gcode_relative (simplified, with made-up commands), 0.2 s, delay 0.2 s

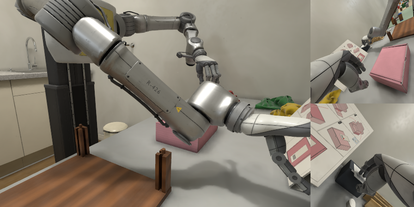R 905 -242 841, 55 -23 -80, 82 -1 57, 30, tips 15 28 134, 25 74 136, 7 74 136, -11 74 132. L 596 156 929, 18 -17 -97, -71 66 -25, 29, tips 15 -28 134, 24 -73 135, 6 -73 135, -11 -75 132. Base. Camera 798 -604 1037, -50 83 -24, 86 52 1

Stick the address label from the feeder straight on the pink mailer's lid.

T1 G91 G1 X0.3 Y-0.1 Z-0.4 A0.0 B0.0 C0.0 S19.2
T1 M100 (thumb) 1.3 4.5 0.0
T1 M100 (index) 0.0 -4.9 0.0
T1 M100 (middle) 0.0 -4.9 0.0
T1 M100 (ring) 0.0 -5.0 0.0
